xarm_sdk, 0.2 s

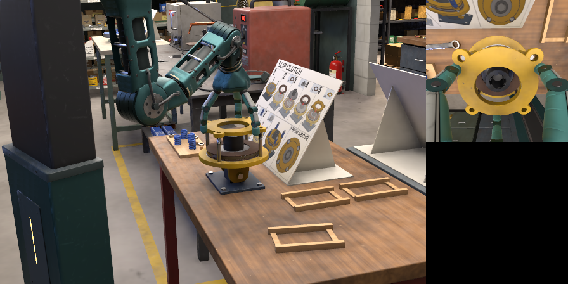R 390 50 158, 0 0 -100, -81 -59 0, 136, tips 0 -76 154, 68 39 153, -65 38 153. Base. Camera -491 -984 529, 59 75 -29, 78 -63 -4
arm.set_servo_cartesian([389.6, 49.7, 158.3, 179.9, 0.3, -53.7])
arm.set_gripper_position(782)
arm.move_thumb(0.0, -75.6, 153.7)
arm.move_index(67.6, 39.0, 153.2)
arm.move_middle(-65.1, 37.6, 153.1)
base.move(0.0, 0.0, 0.0)

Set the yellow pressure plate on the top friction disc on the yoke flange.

arm.set_servo_cartesian([388.3, 50.5, 156.8, 180.0, 0.2, -53.7])
arm.set_gripper_position(698)
arm.move_thumb(0.5, -47.0, 155.7)
arm.move_index(25.4, 14.5, 153.3)
arm.move_middle(-21.2, 15.6, 152.1)
